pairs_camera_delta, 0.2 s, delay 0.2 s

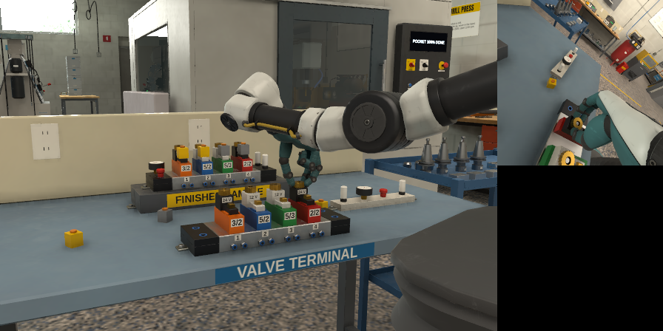R 113 34 1023, 0 98 18, 94 -6 34, 17, tips 16 31 124, 24 63 125, 7 63 125, -10 42 56, -22 42 51. Base. Camera 323, 0 -99 -17

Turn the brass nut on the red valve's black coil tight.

position x=+0 y=-1 z=-1 rotation rx=-0.1 ry=+7.3 rz=+1.6 grip=-14 thumb thumb_x=+1 thumb_y=+12 thumb_z=-4 index index_x=-2 index_y=-7 index_z=-2 middle middle_x=-1 middle_y=-7 middle_z=-3 ring ring_x=+0 ring_y=+0 ring_z=+0 little little_x=+1 little_y=+0 little_z=+1 | base forward=+0 left=+0 turn_left=+0.0
